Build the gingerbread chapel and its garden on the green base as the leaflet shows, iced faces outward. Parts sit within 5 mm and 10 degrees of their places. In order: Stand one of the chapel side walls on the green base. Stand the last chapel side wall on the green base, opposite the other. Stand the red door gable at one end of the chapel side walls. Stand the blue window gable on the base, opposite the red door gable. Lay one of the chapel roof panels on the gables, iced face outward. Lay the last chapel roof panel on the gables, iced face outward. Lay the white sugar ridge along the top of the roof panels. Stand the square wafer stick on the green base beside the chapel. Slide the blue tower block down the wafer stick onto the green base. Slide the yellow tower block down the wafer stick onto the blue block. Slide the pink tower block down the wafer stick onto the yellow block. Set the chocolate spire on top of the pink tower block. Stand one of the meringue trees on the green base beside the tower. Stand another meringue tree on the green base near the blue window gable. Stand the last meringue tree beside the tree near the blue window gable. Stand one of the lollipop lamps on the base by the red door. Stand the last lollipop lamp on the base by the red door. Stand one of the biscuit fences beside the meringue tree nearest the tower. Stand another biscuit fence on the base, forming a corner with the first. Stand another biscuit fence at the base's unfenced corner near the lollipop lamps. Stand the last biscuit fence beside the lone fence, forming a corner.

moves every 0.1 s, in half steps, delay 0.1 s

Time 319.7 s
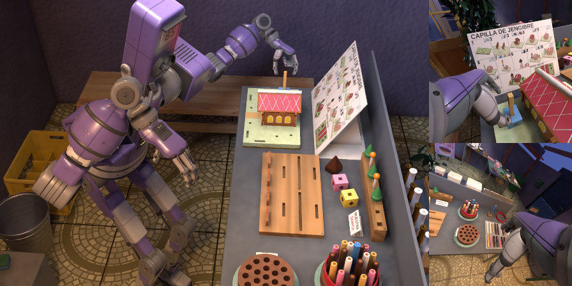C542 R469720477500600500582500443096t515488623i521606624m504606625r487607622e399723468 L564800704497591458401501511038t515490625i515417625m506456574r490459566e490782686

L500448500
L500486500
hold
hold
B501499501
B503495502
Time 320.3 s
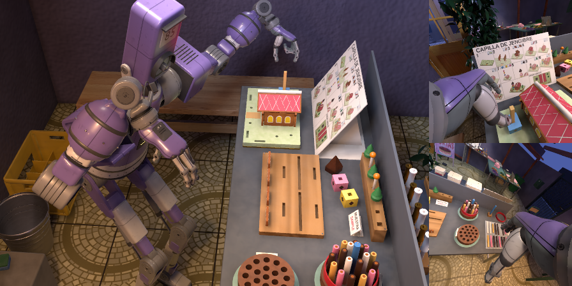C542 R469720477500600500582500443096t515488623i521606624m504606625r487607622e399723468 L564791704497591458401501511038t515490625i515417625m506456574r490459566e492779687

B506490505
B510484508
B513480511
B515476513
B517472515
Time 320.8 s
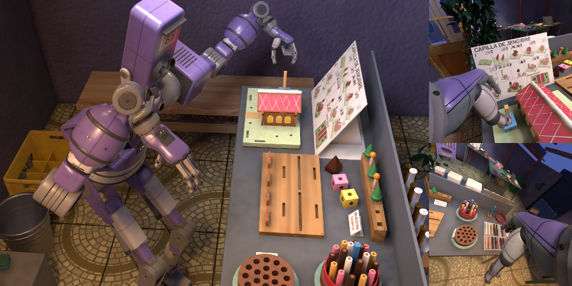C542 R472720470500600500584500445096t515488623i521606624m504606625r487607622e403723457 L561791699498591458400501508038t515490625i515417625m506456574r490459566e488779679

B520469516
B521467517
B522465519
B523464520
B523464519
